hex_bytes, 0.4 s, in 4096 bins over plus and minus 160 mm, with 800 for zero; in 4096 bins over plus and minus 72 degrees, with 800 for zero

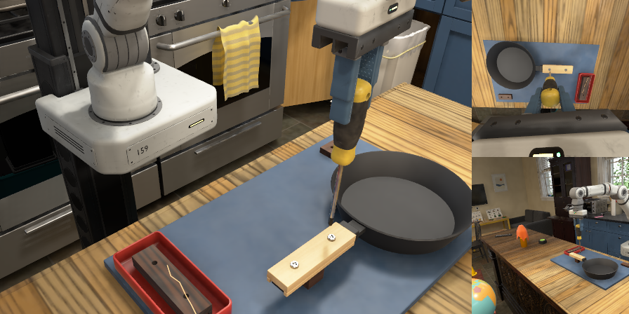R 123 243 440, -1 100 -1, -67 -2 -75, 31. Camera 508, 0 58 81, 100 0 0

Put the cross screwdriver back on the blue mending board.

5336D485F6B17263C8C53
